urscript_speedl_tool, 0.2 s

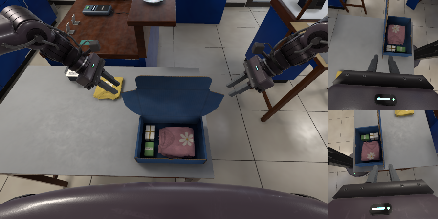R 246 435 366, -58 82 2, 3 0 100, 30. L -182 436 375, 58 82 -1, -3 0 -100, 29. Base. Head 0 57. Camera 716, 0 84 54, 100 0 0

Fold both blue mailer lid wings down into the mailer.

speedl(in_tool([-0.002, 0.001, 0.027, 0.00, 0.00, 0.00]), a=5) # right
rq_move(191) # right
speedl(in_tool([-0.001, -0.001, 0.029, 0.00, 0.00, 0.00]), a=5) # left
rq_move(188) # left
set_base([0.000, 0.000, 0.00])
set_head([0.00, 0.00])
